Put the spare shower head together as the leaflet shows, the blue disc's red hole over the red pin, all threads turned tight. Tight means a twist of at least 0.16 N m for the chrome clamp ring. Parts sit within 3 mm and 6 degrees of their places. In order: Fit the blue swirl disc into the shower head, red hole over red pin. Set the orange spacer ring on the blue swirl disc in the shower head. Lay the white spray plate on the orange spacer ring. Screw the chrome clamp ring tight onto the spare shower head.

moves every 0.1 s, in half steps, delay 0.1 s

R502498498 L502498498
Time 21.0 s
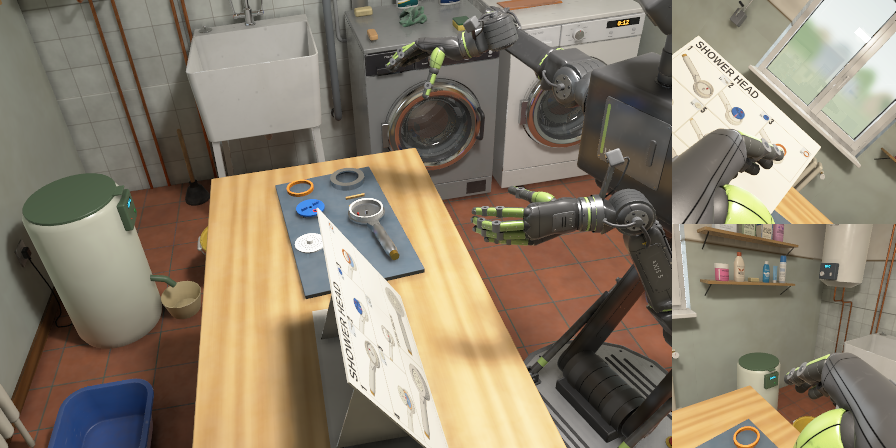C536 R526640582435574480437464569096t515488623i521606624m504606625r487607622l472604602e590636645 L556659478429514569570510571096t515512623i521394624m504394625r487393622l472396602e645720446

hold
Ri501500500r500489501l500498501
Ri502500500m501500500r500458494l502476507
Ri502500500m502500500r502437467l506446496
Rm502500500r503450448l507439468
Rr502477457l505462455
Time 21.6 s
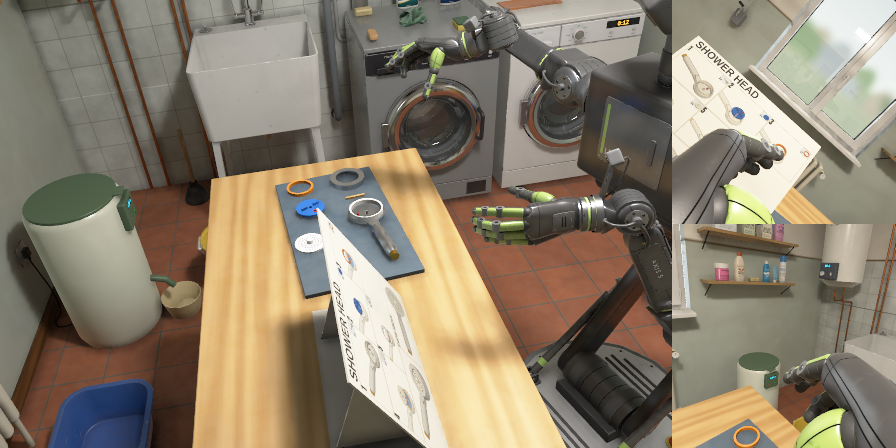C536 R526640582436574480437464569096t515488623i523605624m505606625r488550602l476562605e590636645 L556659478429514569570510571096t515512623i521394624m504394625r487393622l472396602e645720446

Rl501489465
Rl500500486
Rr500500498l500501494
Rr500500498 B499497502
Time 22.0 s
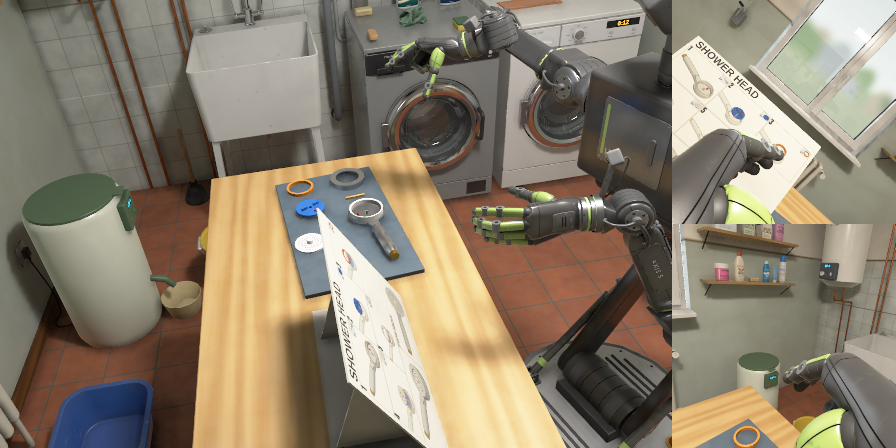C536 R526640582436574480437464569096t515488623i523606624m506606625r490539570l478538563e590636645 L556659478429514569570510571096t515512623i521394624m504394625r487393622l472396602e645720446

Rr500500498 B498490507
Rr500500498 B496481515
B494471522
Rr500500498 B493463528
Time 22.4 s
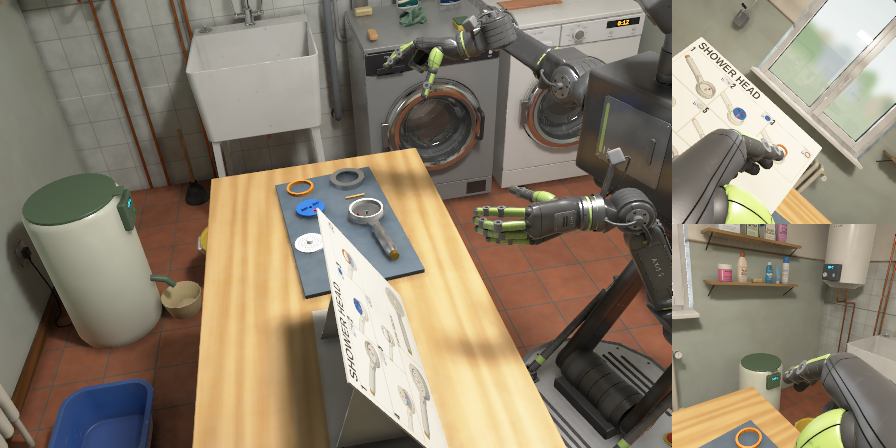C536 R524640582436574479436464568096t515488623i523606624m506606625r490539568l478539560e586637647 L557659479427513567569510572096t515512623i521394624m504394625r487393622l472396602e646720450

Rr500501499 B492455534
Rr500501499 B490449539
B489445542
B490443543
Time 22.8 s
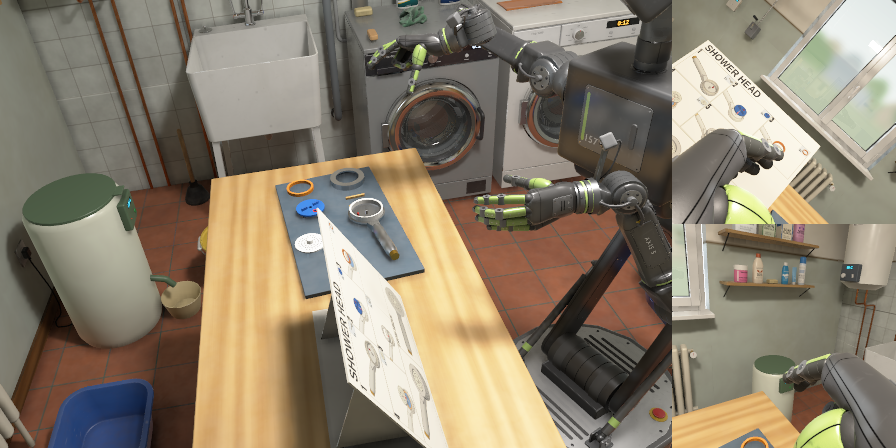C536 R513640589439574472429464560096t515488623i523606624m506606625r490540567l478539560e565637662 L557659490420514559560510579096t515512623i521394624m504394625r487393622l472396602e650720474

B490441545
B490441545
B490444543
B490448539
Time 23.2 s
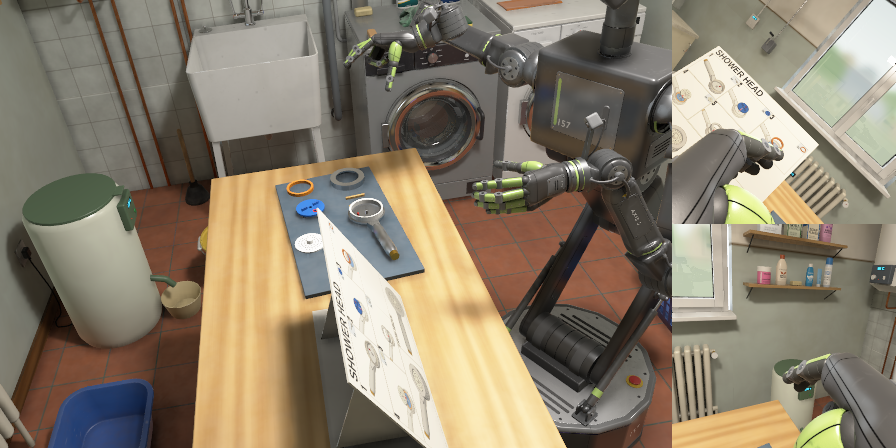C536 R500640595443574463421464550096t515488623i523606624m506606625r490540566l478539560e541637673 L556659503413514547549510587096t515512623i521394624m504394625r487393622l472396602e650720499

B491453535
B492460531
B494468525
B495477518
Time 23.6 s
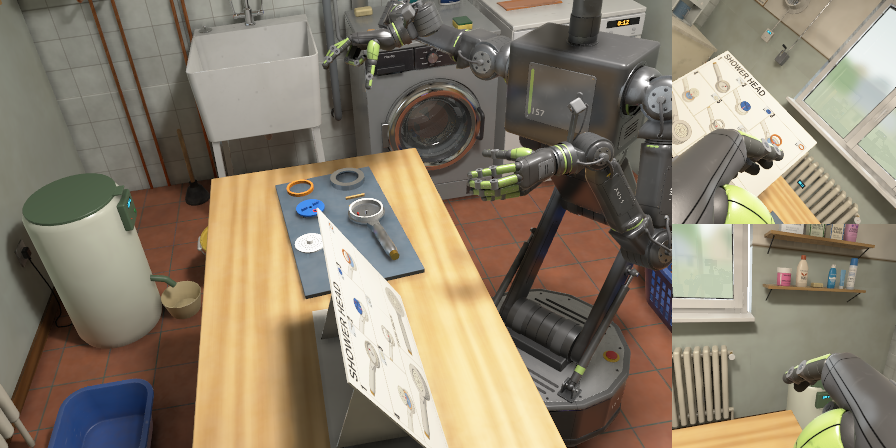C536 R489640598447574458416464542096t515488623i523606624m506606625r490540566l478539560e524635680 L555659513409514538540510591096t515512623i521394624m504394625r487393622l472396602e649720516

B497486510
L504500496
hold
hold
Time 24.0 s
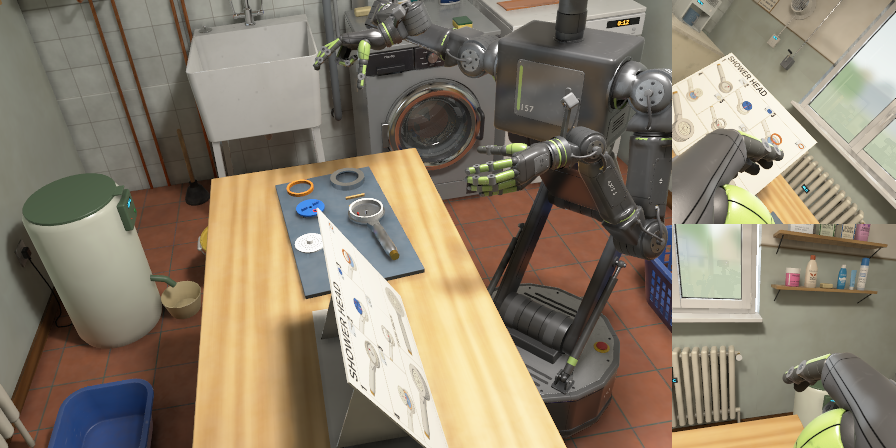C536 R486640599448574456415464539096t515488623i523606624m506606625r490540566l478539560e521635681 L554659515408514536537510592096t515512623i521394624m504394625r487393622l472396602e649720520

hold
hold
hold
hold
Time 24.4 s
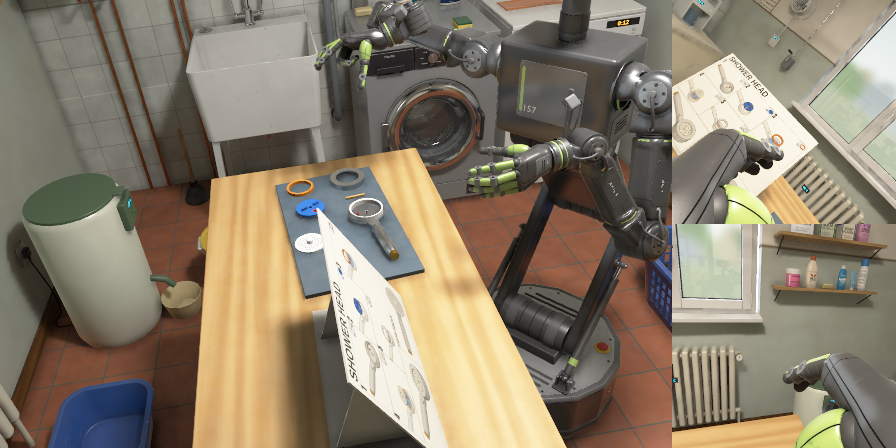C536 R486640598448574456415464540096t515488623i523606624m506606625r490540566l478539560e521637681 L554659514408514536537510592096t515512623i521394624m504394625r487393622l472396602e648720520

hold
hold
hold
R496502494504494496500t500501500i500499500m500499500 L490502503496504498500i500501500m500501500r500501500
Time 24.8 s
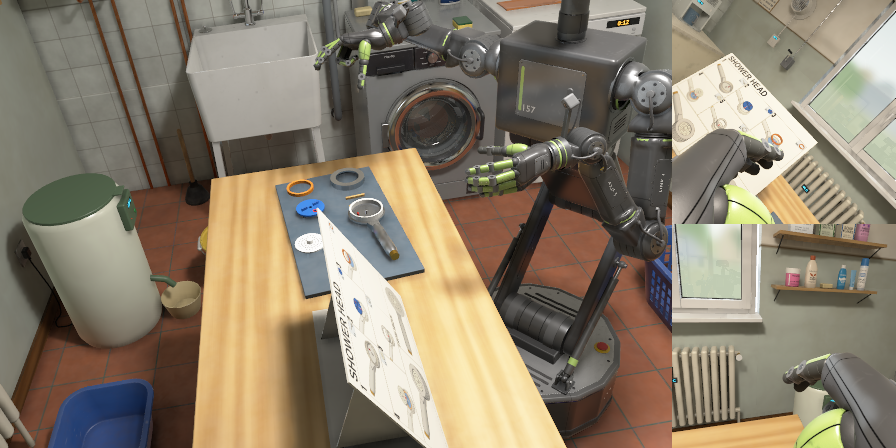C536 R486640598448574457415464540096t515488623i523606624m506606625r490540566l478539560e521636681 L554659514408514536537510592096t515512623i521394624m504394625r487393622l472396602e648720520

R485510489507484487500t500504501i500496501m500495500 L476506506490508497500i500501500m500501500r500503500l500502501
R472518480509470479500t500511503i500492503m500494501r500500499l501500499 L457512511480516495500t500490503i500505502m500503501
R464524473512456475500t500507501i501494501m500496500 L443516514471522492500t500496501i500504501m500505500r500504500l500503501
R462528469510446477500m500496500 L439520516467524490500m500500499r500503500l500502501
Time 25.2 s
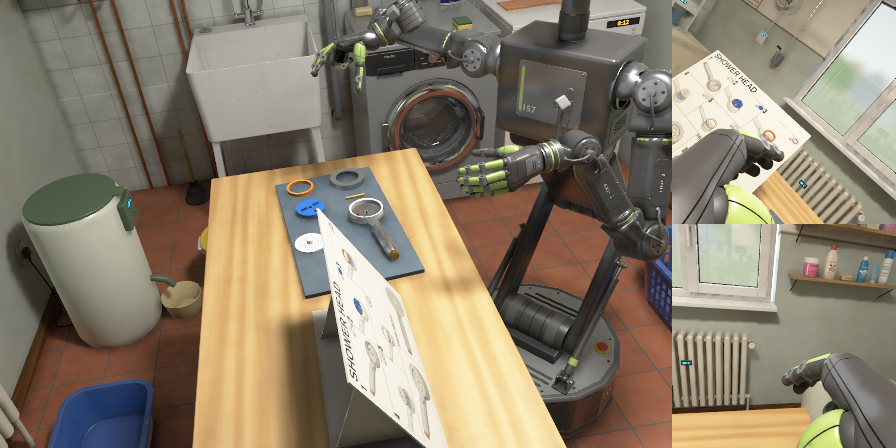C536 R483643596460580455409470528095t515492624i523601625m506602626r490540566l479539560e520642681 L549660516411519540543516589096t515510624i521396625m504395625r487396622l472397603e647719517

R464528469507440479500t500502501m500498500 L443522518463522489500t500492502i500508501m500503500r500505500l500503502
R468530472503438486500t500519502i499492501m500490500r500500498l500500498 L452522524461520489500t500498500i500502500m500504500
R472532474500436494500t500506500i500496500r500500501l500500501 L460520527461520489500t500490502i500504501m500504501r500505500l500504502
R476538476498436500500t500504498m500496499r500500501l500500501 L466518531459518489500t500501499i500500499m500504500r500503500l500502501
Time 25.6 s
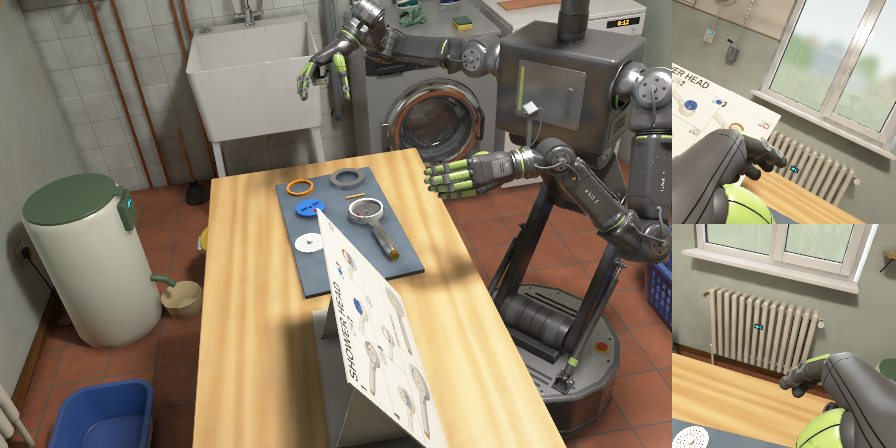C536 R475651589497586450403485480073t515506627i524593626m506594626r490540565l479539558e518658679 L535667522422540547561536571086t515504625i521404626m504400625r488401622l472401605e642709504

R480542479496436506500t500498498i500495499m500495500e502536494 L470516534459516489500i500502499m500505500r500504500l500503501
R481546481495438510500t500503499i500492499m500495500e502532494 L473516536459516491500i500501499
R479550485493442517500t500507499i500490499m500489500 L475516536461518491500t500501499i500504500m500505500r500505500
R479550487496444522500t500506500i500498500m500496500r500500499l500500499 L472516534461520489500t500497499m500504500r500503500l500503501
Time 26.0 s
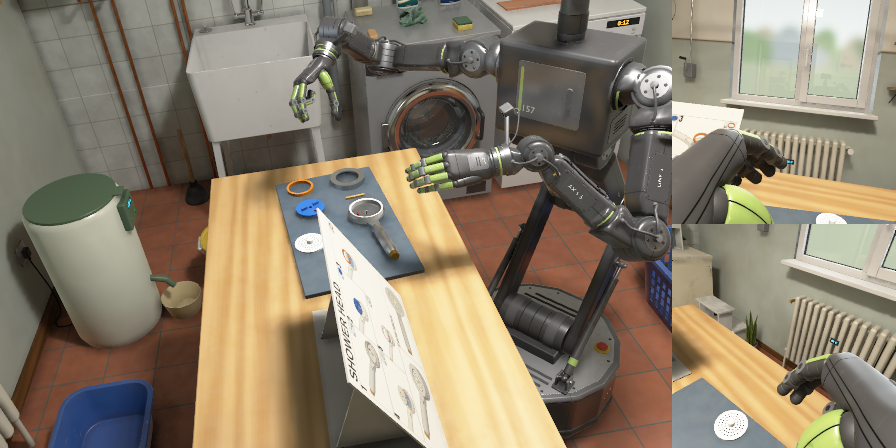C536 R471662585517586451423481439065t515507625i524586625m506587625r490540566l479539560e518665677 L529672529431560541572549549083t515503625i521406625m504405626r488406622l472405607e635702498

R479554489500444526500t501519498i499492500m500490498r500500497l500500497 L470518534461520489500t500491500i500505500m500505500r500505500l501505502
R477550490504444530500t500504500i500495500m500495500r500501500l501500500 L470522534461520491500t500496500i500504500m500504500
R479546485508444531500t500503500i500490500m500490500r500500501l500500501 L470528534461520491500t500496500i500504500m500505500r500504500l500504502
R483540481512444531500t499501501i501495500m500496501l500500502 L470536534461520493500t500496500i500503500
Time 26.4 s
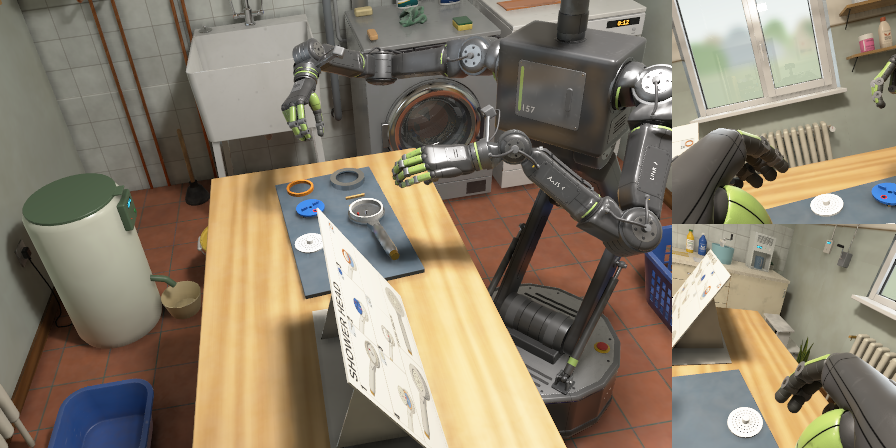C536 R465674583520590460459471414044t515519624i523579625m506578625r490540565l479539559e513670667 L522678536443576531582553522071t515497625i521411625m504411626r488411621l473409608e627693495

R486538477516444531500t500509500i500491500m500491500 L472544534462520495500r500502500
R484538475518446531500t500505500i500495500m500495500 L476548532462520495500t500498500i500502500
R482542475518444529500t500504500i500495500m500495500 L480548530466520494500t500489500i500507500m500504500
R482548475518444527500t500503500i500495500m500495500 L485538521474516498500t500497500i500502500m500501500
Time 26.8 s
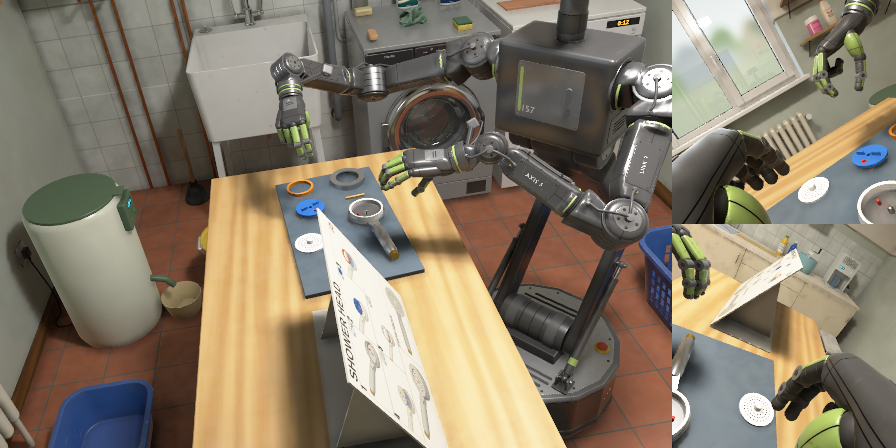C536 R461684578513597479504478403030t515524624i524570625m506569625r490540566l478539560e506671649 L516688542450586515586551494064t515493625i521414625m504414626r488413621l472411609e620688495

R482554473518444523500t500504500 L493522515484510499500t500501500i500498500m500499500e486486501
R486556475518444521500t500504500i500495500m500496500 L500510506i500496500
R491554481515446517500t500503499i500498499 L502500502498500500500
R495542488511460511500t501515496i499493498m500493497r500500498l501500498
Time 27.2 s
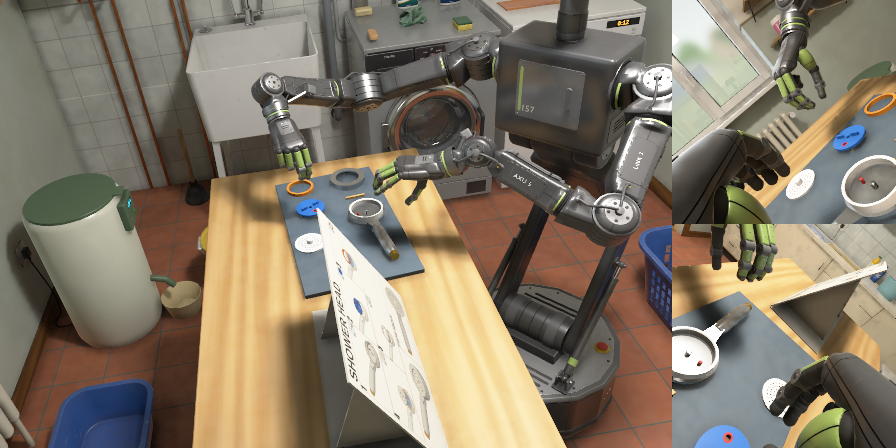C536 R457697574504600495547494412021t515528624i524564625m506564625r490540566l478539560e502667630 L514693544452587509586549483062t515492625i521414625m504414626r488413622l472411609e619687495

R500524494507474508500t500505499i500498500m500498499r500501500l501500500
R502510498t501512497i499494499m500494498r500501498l500500498
R504500500500496502500t499493502i500504501m500503502r500500501l500500501
Rt499493502i500503501
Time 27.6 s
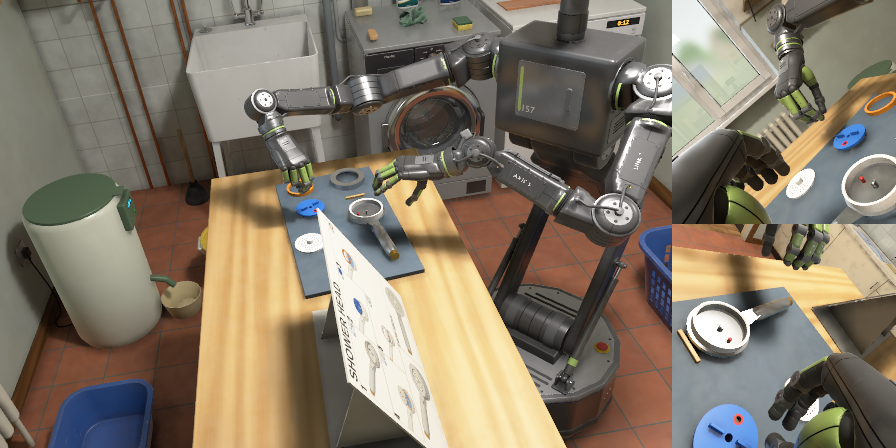C536 R456702573500600500561500421008t516537622i523560624m506560624r490541565l479539559e502666625 L514693544452587509586549483063t515492625i521414625m504414626r488413622l472411609e618687495

Ri501504501
Rt500497501
hold
L504496500
R506496502 L506496500
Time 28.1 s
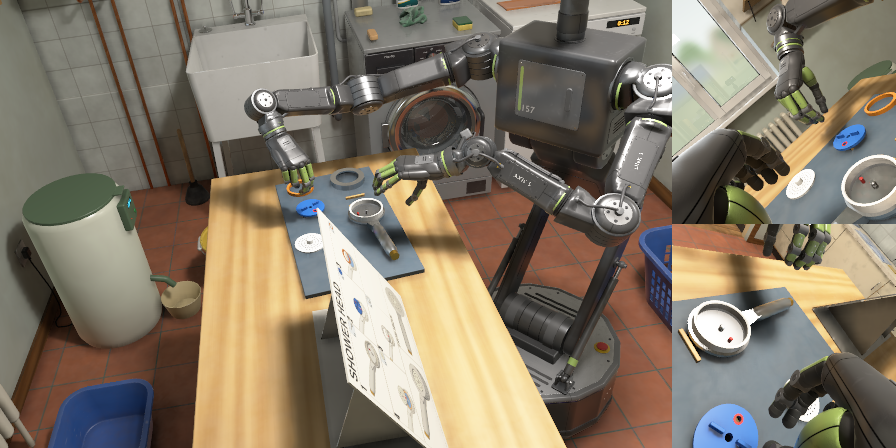C536 R456702573500600500561500421018t515530624i524563625m506563625r490540566l479539560e502666625 L514693544452587509586549483063t515492625i521414625m504414626r488413622l472411609e618687495

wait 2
R504496500
hold
R504500500 L502500498500498500500t500498500i500501500m500501500r500501500l500501500
R504508500 L500504496500494500500t500493500i500504500m500502500
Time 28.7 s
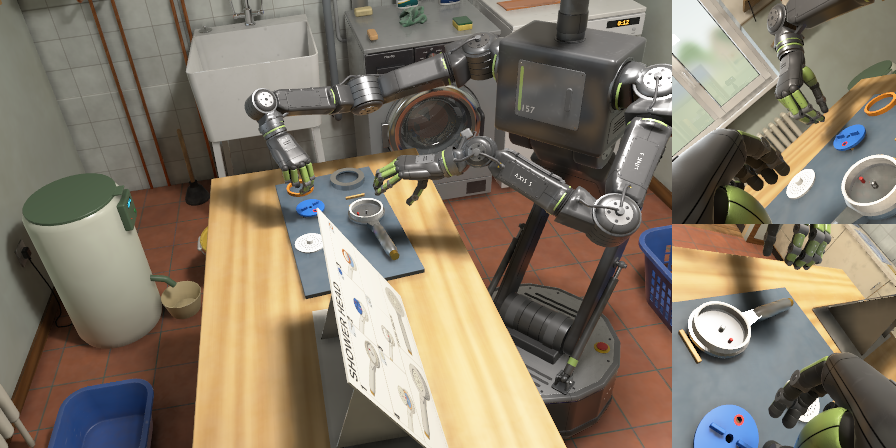C536 R457702573500600500561500421018t515530624i524563625m506563625r490540566l479539560e502666626 L514693544452587509586548484063t515492625i521414625m504414626r488413621l472412609e619687495

R504522502 L496514494500486500500t500498500i500501500m500501500r500504500l500504500
R502536502500502500500 L489526489500476500500t500489499i500506500m500504499
R502544502 L485532485500468500500t500498500i500504500m500505500r500505500l500504500
R504544502 L485536481500464500500t500501500i500501500m500501500l500503500
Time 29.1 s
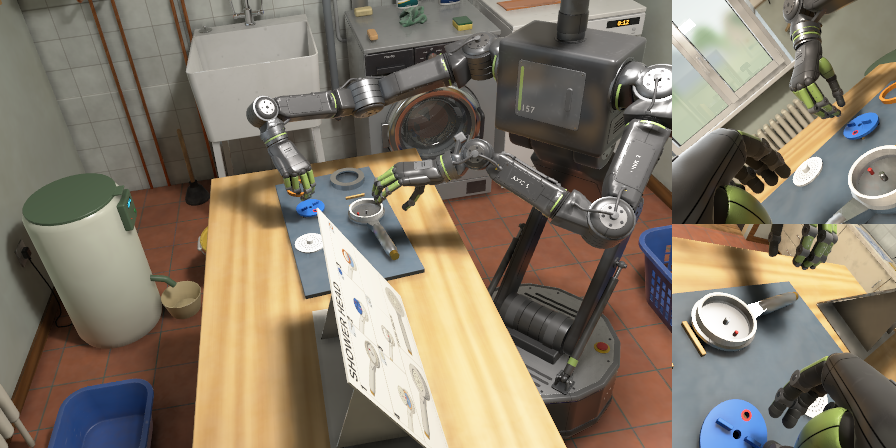C536 R457710573500600500561500420018t515530624i524563625m506563625r490540566l479539560e503669626 L512699541452588501588548498049t515483624i521420625m504418625r488418622l472416610e617693501

R502536502 L485536481500462502500t500494499i500504500m500503500r500505500l500505500
R504526502 L485536483500464502500t500498500m500504500l500502500
R504518500 L487534485500470500500t500497500i500504500m500505500r500504500l500503500
R504510500 L489534489500478500500t500499500m500501500
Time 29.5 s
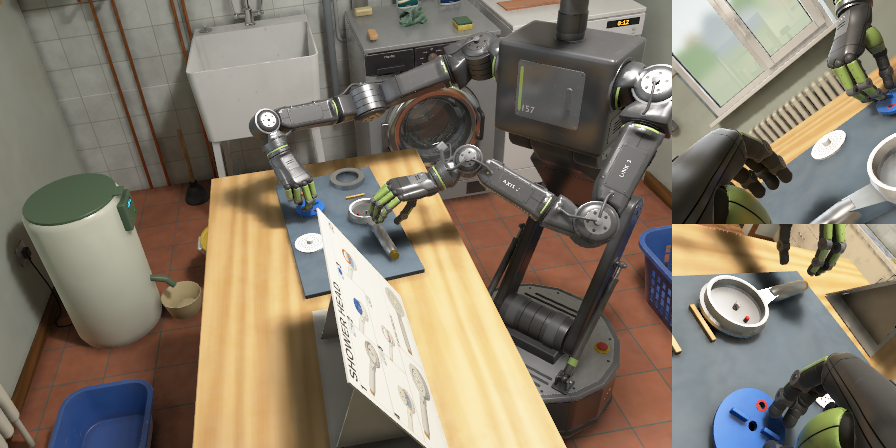C536 R457717574500600500561500420018t515530624i524563625m506563625r490540566l479539560e503672626 L508707537453588489585548521044t515482624i521423626m504422625r488423622l472420610e615700510

R504504500 L491532493498486500500t501491499i500505500m500501500
R504500500 L496530496t500498500i500502500e499508508
L498526498t500492499i500506499m500504499r500502500l500502500e502504502
L500522498t499503501i501500500m500504500
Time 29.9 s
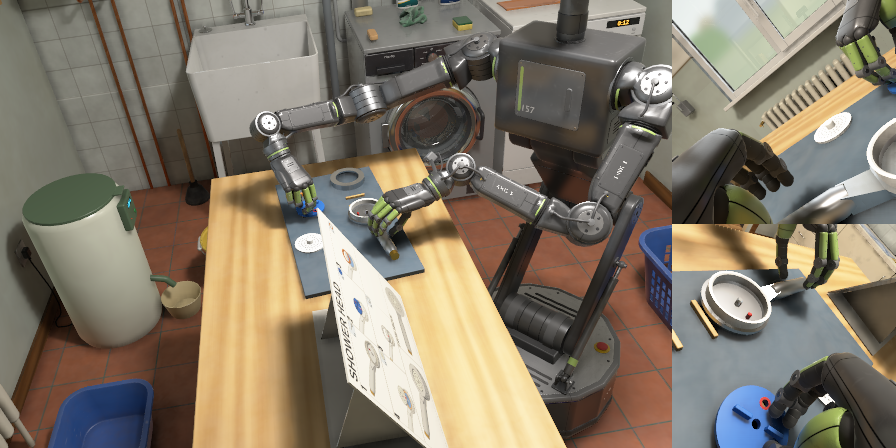C536 R457718573500600500561500420018t515530624i524563625m506563625r490540566l479539560e503672625 L506714536454587485584548525036t515477624i521427625m504424625r488424622l472422610e615703513

L502516500t500499500i500504500m500505500r500505500l500504500
L506512502t500504500m500504500r500505500l500504500
L508506501t500502500i500505500m500504500r500505500l500504500
Li500505500m500504500r500505500l500504500
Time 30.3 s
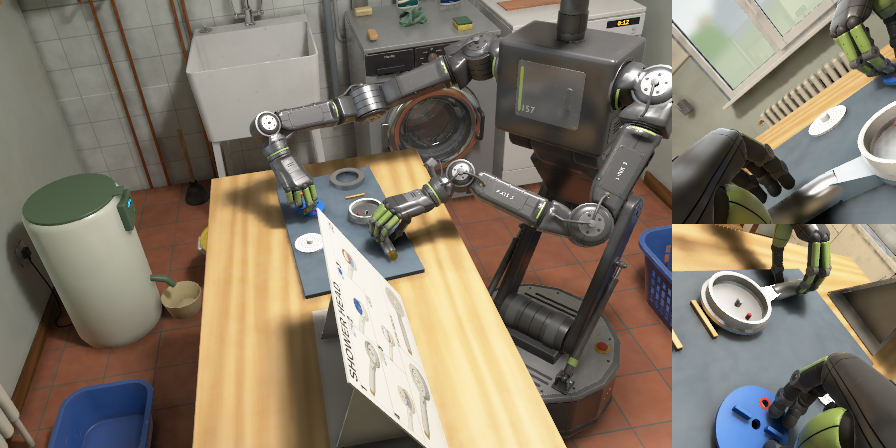C536 R457718573500600500561500420018t515530624i524563625m506563625r490540566l479539560e503672625 L506716536454587486584549525031t515475624i521431625m504429625r488429622l472426610e616704514

Li500505500m500504500r500505500l500505500
L504502500i500505500m500504500r500505500l500505500
Li500501500m500504500r500505500l500506500
Li500499500m500504500r500505500l501506500
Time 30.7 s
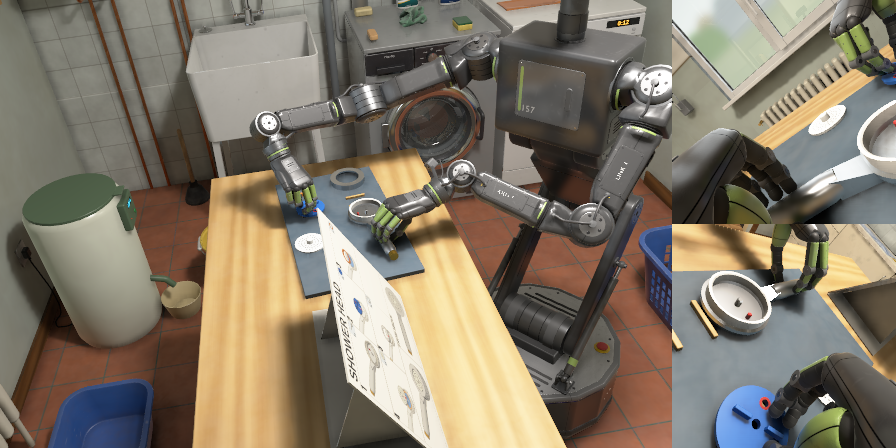C536 R457718573500600500561500420018t515530624i524563625m506563625r490540566l479539560e503672625 L507717536453587486584549525025t515475624i521435626m504434625r488436622l472433610e616704514

Lm500504500r500505500l501506500
Rt500506500i500496500m500495500 Lt500501501i500502500m499500500r500501500
Lt500495500i500505499m500500499r500502499
Rt500506500i500495500m500495500 Lt500495499
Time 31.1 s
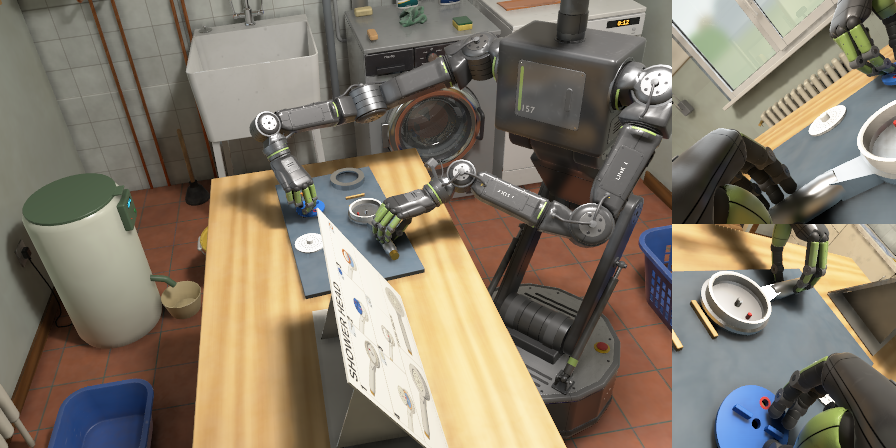C536 R457718573500600500561500420014t515532625i524562625m506560626r490540566l479539560e503672625 L507716536453587486584549525024t515474624i521435626m504436625r488438622l473438610e616704514

Rt500505500i500495500m500495500 Lt500494499i500505499m500503500l500502500
Rt500505500i500495500m500499500 Li500505499m500503500r500501500
Rt500505500i500495500 Lt500494499i500506499
Rt500505500 Lt500493498m500503499
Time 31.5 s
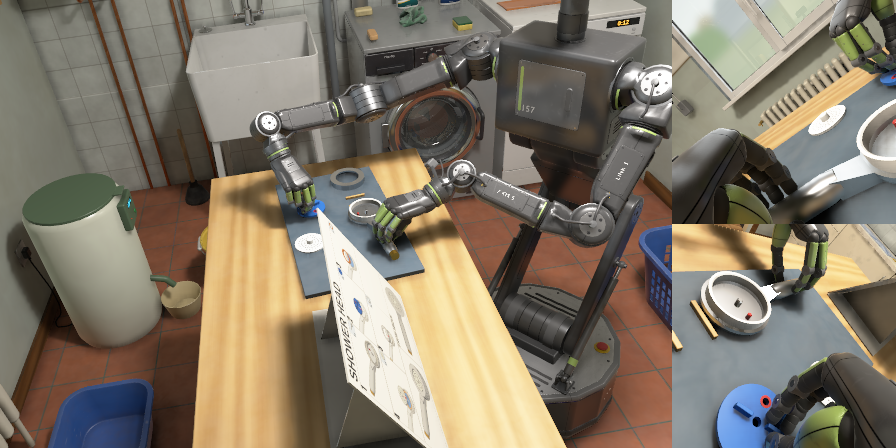C536 R457718573500600500561500420003t515539625i524556626m506557626r490540566l479539560e503672625 L507717536453587485584549525021t515473624i521437626m504436625r488438622l473440610e616704514

Rt500504498i499498499m500496499 L504502500502500500500t501492498i499507498r500502499
Rt501508496i498496498m500494498r500500497l500500498 Lt501491498r500503499
Rt501511495i498494497m500493497l501500497 Lt501490498i499508498m500504499
R504496500i499495498m500495498r500500497 Lt501489498r500502499
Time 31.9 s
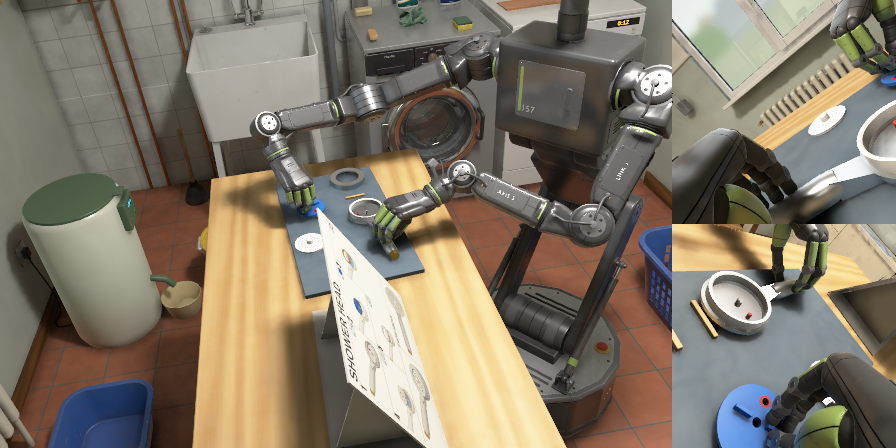C536 R457718573500600500561500420000t515540624i523555625m506555625r490540564l479539558e503672625 L507717536453587486583549525021t515473624i521437626m504437625r487438622l473441610e616704514

R504488502r500500497l501501497 Lt501487497i500510498m500505499l500501500
R506476502500506500500r500500497 Lt501485496i500511497m500506498
R512456501500516500500r500500497l500500498
R518442505500526500500r500500497l500500498 Lt501483495i499512496
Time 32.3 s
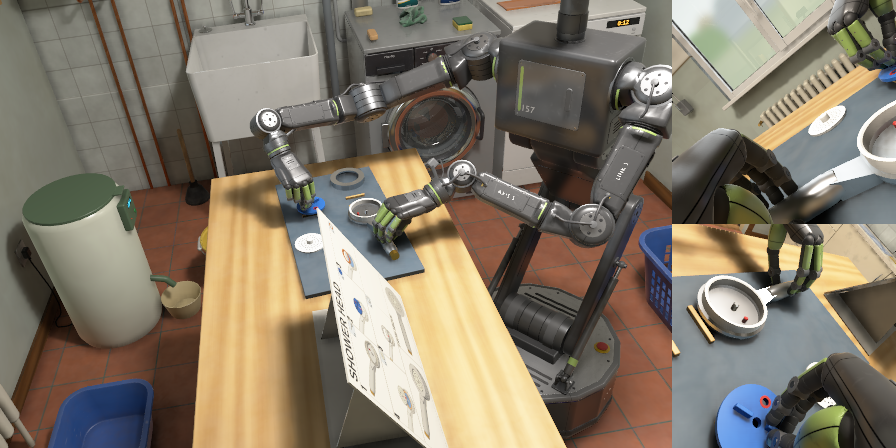C536 R457713573500600500556500417000t515540624i524555625m506555625r490540561l479540555e503672629 L507716536453587486583549525020t515472624i521437626m504437625r487438621l473441610e616704514

R525434506500540500500
R531440508500548500500r500501497l500501498e509506576 Lt502481495i499513496m501507498
R535460508500552500500 Lt502480494
R536482505500554498500
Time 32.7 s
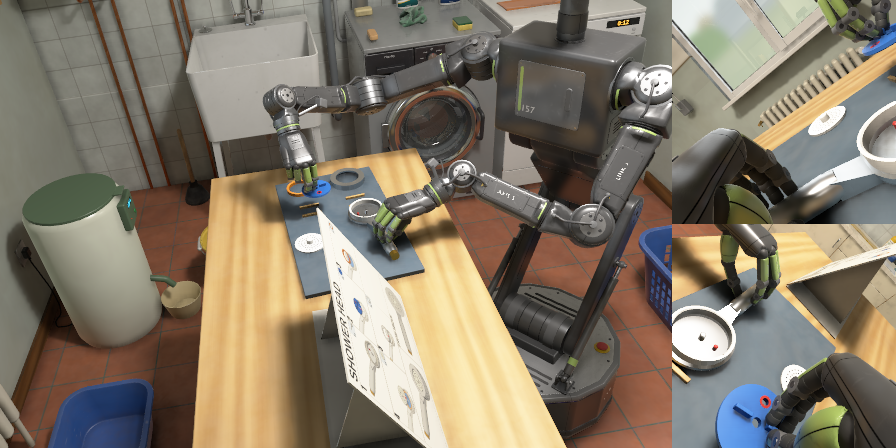C536 R462701575499600500526501403000t515540624i524555625m506555625r490541557l479541552e506674644 L507716536453587486583549525019t515472624i521437626m504437626r487438621l473442610e616704514

R538494503500554498500m499495497r499501499l500501499 Lt502478493i500515495m500508497
R536498505500552498500
R537498507500552498500 Lt503476492i499516494m500509496r501503499
R537500507500554498500m500495498r500502499
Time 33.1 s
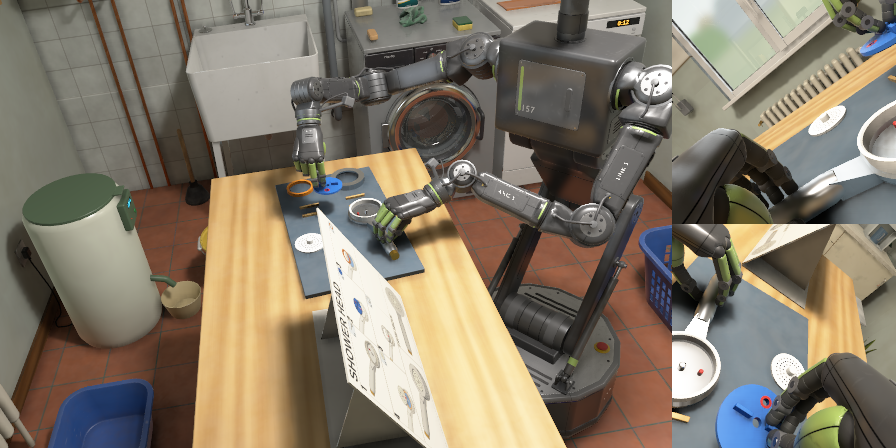C536 R470701576500600500487500401000t515540624i524555625m506555625r490542557l478542552e510674659 L507716536453587486583549525019t515471624i522437626m504437626r487438621l473442610e617704514

R538500505500554498500 Lt503474490i499517493
R536498505500552500500
R534498506500552500500
R534500506500554498500
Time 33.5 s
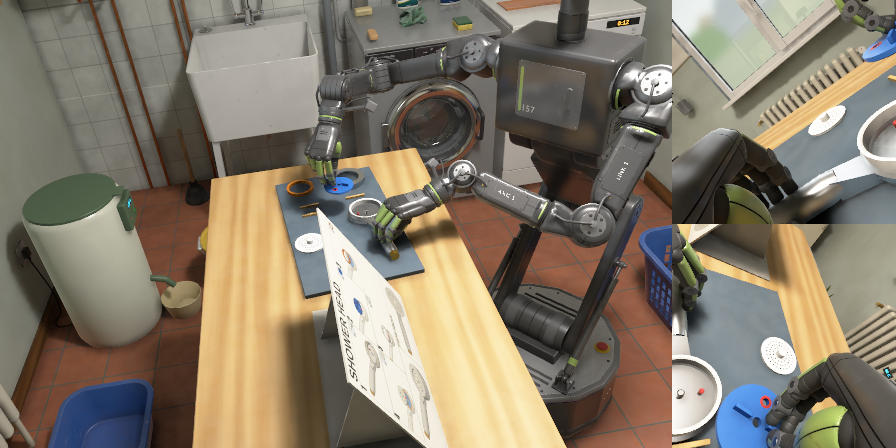C536 R477701577499600500450500413000t515540624i524555625m506555625r490543556l478542551e513671667 L507716536453587486584549525019t515471624i522437626m504437625r488438621l473442610e617704514

R536502505500554498500
R537502507500554500500
R535502508500554500500
R534500506500552500500
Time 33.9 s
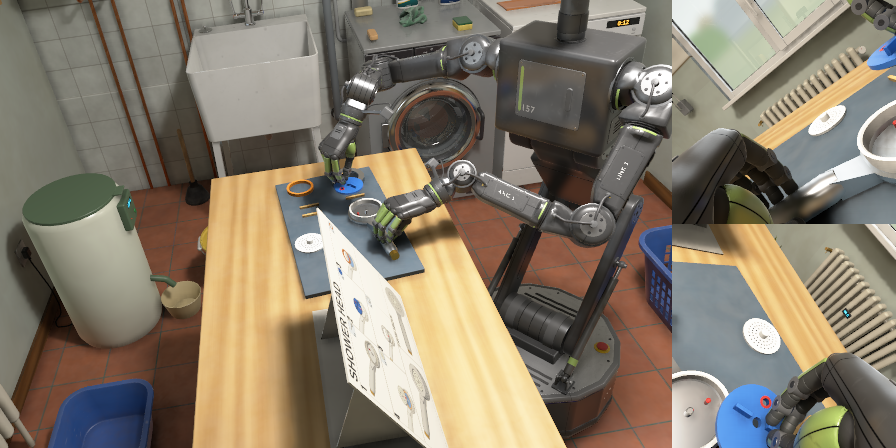C536 R484701579500600500420500439000t515540624i524555625m506555625r490543556l478542551e514672667 L507716536453587486584549525019t515471624i522437626m504437625r488438621l473442610e616704514

R532500504500550500500
R528498504500544500500
R522498504500532500500 Lr500502500
R514498503502520500500
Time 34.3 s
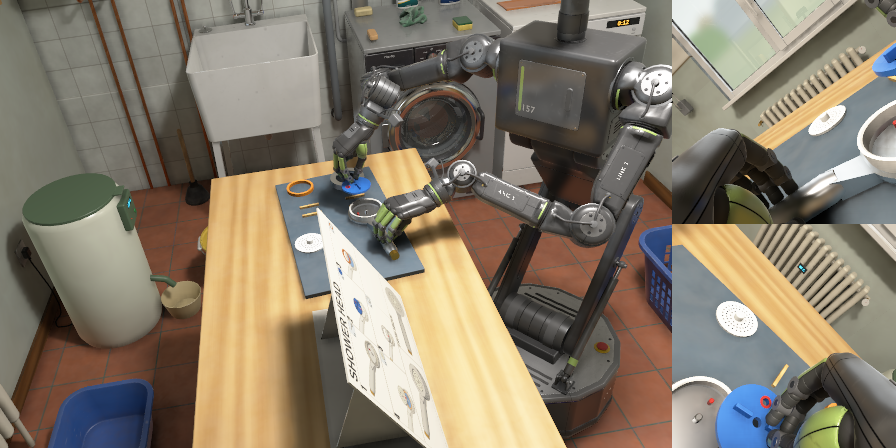C536 R490702580499600499406499467000t515540624i524555625m506555625r490543556l478542551e512677661 L507716536453587486584549525019t515471624i522437626m504437625r488438621l473442610e616704514

hold
hold
hold
R504498500500500500500
hold
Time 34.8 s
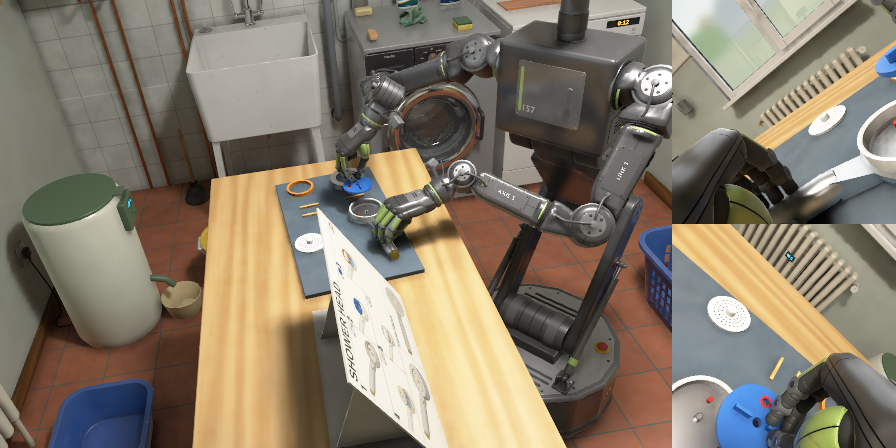C536 R491702580500600500404500471000t515540624i524555625m506555625r490543556l478542551e512678659 L507716536453587486584549525019t515471624i522437626m504437625r488438622l473442610e616704514

R504500498
R505502492
R511508479
R516514465500498500500
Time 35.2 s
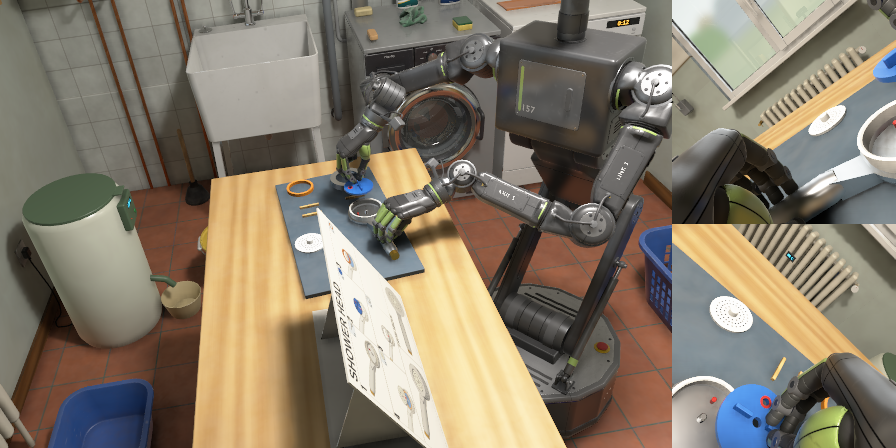C536 R491702579500600500404500471000t515540624i524555625m506555625r490543556l478542551e512679658 L507716536453587486583549525019t515471624i522437626m504437625r488438622l473442610e616704514

R517520459
R516522465500498502500
R512522475
R509520487
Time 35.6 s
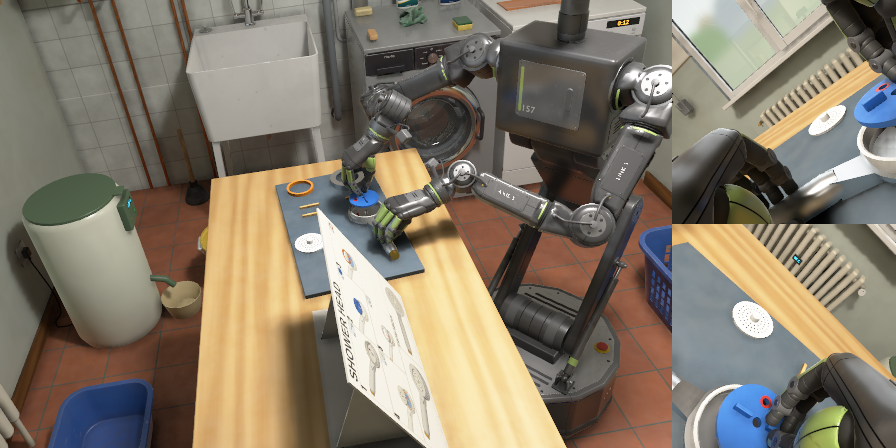C536 R494707571499600500405499470000t515540624i524555625m506555625r490543556l478542551e512685650 L507716536453587486584549525019t515471624i522437626m504437625r488438622l473442610e616704514

R506518496
R502516500 Lm501510496
R502514500
R502512500
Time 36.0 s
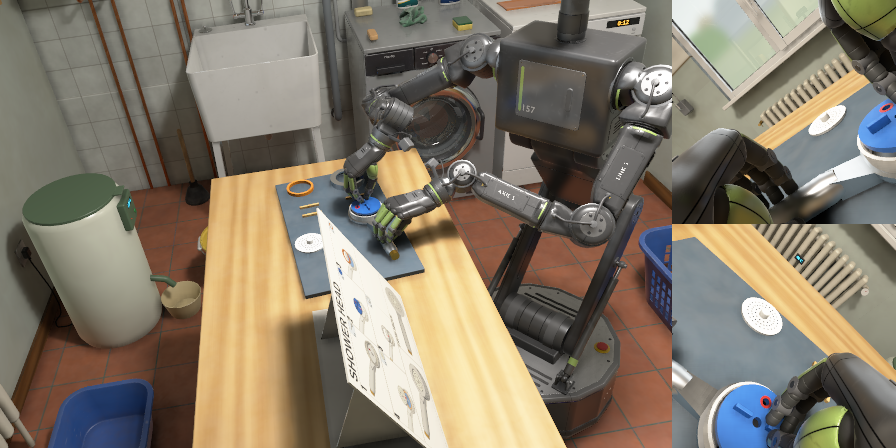C536 R495712570499600500405499470000t515540624i524555625m506555625r490543556l478542551e513687650 L507716536453587486583549525019t515471624i522437626m504437625r488438622l473442610e616704514

R502512500
R502512500
R502512500l500500499
R502508500t501506498
